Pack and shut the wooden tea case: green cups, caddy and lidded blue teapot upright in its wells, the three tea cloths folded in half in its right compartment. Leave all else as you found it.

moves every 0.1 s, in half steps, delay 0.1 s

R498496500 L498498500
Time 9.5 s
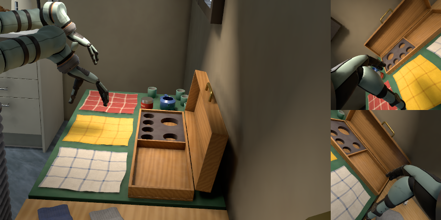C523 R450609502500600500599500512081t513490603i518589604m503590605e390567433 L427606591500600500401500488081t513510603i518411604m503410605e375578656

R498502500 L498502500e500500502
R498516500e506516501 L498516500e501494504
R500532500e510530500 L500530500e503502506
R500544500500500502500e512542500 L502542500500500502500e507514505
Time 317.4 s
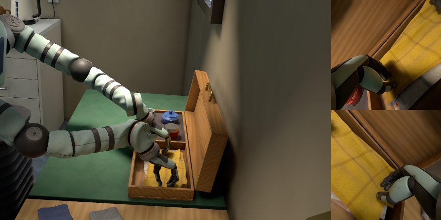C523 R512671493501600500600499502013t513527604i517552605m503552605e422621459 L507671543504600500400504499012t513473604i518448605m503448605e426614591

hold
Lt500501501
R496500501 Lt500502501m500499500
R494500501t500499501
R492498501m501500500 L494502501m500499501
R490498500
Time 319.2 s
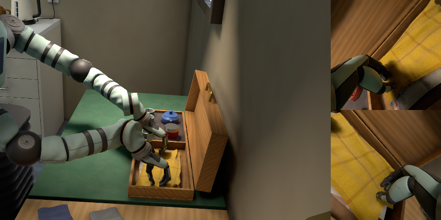C523 R505671494501600500600499502013t513527605i517552605m503552605e418624455 L504671543504600500400504499013t513473604i518448605m503448605e425616594

R496502499 Lt501490497i500506498m500503499
Lt501492498
Rt499497500m501500500 Li500502499
Lt500499500
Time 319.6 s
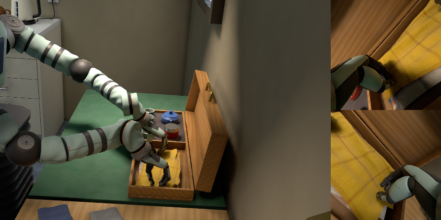C523 R505671494501600500600499502013t513527605i517552605m503552605e418624454 L504671543504600500400504499001t514465602i518454603m503451604e425616594

Rt499496500 Lt500501501i500499501
R498496500 Lt500504501i500498501m500499501
Li500497501
R496498501 Lt500504501i500498501
Rt500504500i500498500m500499500 Lt500504502i500498501
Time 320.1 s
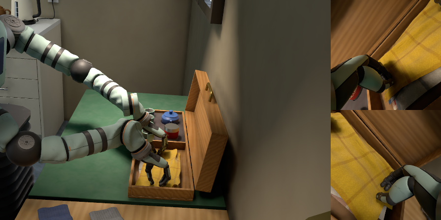C523 R505670494501600500600499502015t512525604i517552605m504552605e418624454 L504671543504600500400504499003t513467602i518452604m503450604e425616594

Rt501509498i500496499m500498499
Rt501512497i500493498m500497499
Rt501509497m500497499
R498498500t500502500i500499500 Lm500500501
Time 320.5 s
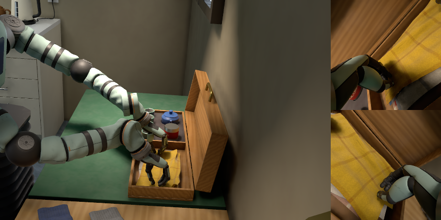C523 R505671494501600500600499501003t513533603i517547604m504550604e418625454 L504671543504600500400504499005t513468604i518451605m503450604e425616594

Rt500498501i500502501m500500501
Rt500496501i500503501
Rt500497501
hold
R498496500t500498501
R498494500t500498501
R500494500
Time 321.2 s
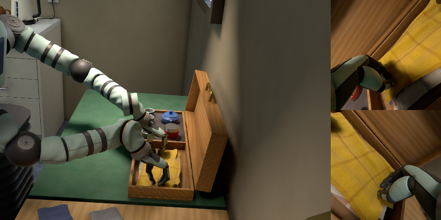C523 R505670494501600500600499502005t513531604i517549604m504549605e418624454 L504671543504600500400504499005t513468604i518451605m503451605e425616594

R502496500
R506498499i500501501
R508498499
R508496501
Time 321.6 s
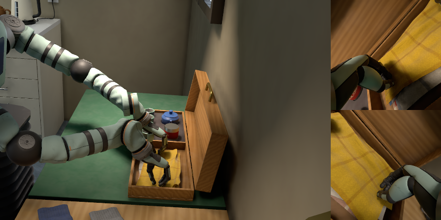C523 R507670493501600500600499501007t513530604i517550605m504549605e419624455 L504671543504600500400504499005t513468604i518451605m503451605e425616594

R510496498i500499500
R508496499
R506496501
R506498501m500499500
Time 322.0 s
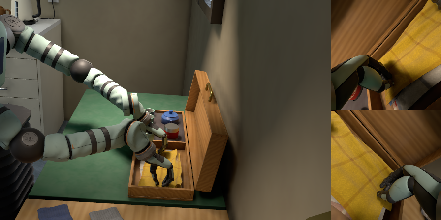C523 R509670493500600500600500501007t513529604i517549605m504549605e420622457 L504671543504600500400504499005t513468604i518451605m503451605e425616594

R504498499
hold
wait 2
Rt500497500i500503500m500504500 Lt499506501i500497501m500497500
Rt499491501i500509501m500510501 Lt499512501i500491501m500491501
